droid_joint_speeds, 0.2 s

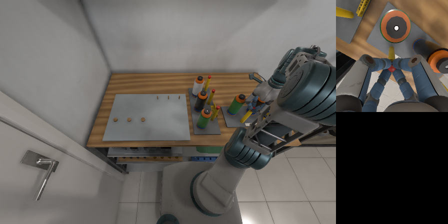R joints 40 -9 -6 121 0 65 65, 429 -257 151, 0 0 -100, -12 -99 0, 11, tips 0 -15 157, 15 0 157, 0 15 157, -15 0 157. Torso joints 545. Base. Head 2 55. Camera 12 165 686, 57 2 -82, 3 -100 0

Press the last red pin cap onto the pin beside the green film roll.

[0.13, -0.20, 0.06, 0.07, 0.00, -0.13, 0.07, 1.00, 0.000, 0.000, 0.000, 0.000, 0.000, 0.000, 0.000, 0.000, 0.000, 0.000, 0.000, 0.000, 0.003, 0.000, 0.000, 0.00, 0.00, 0.00]
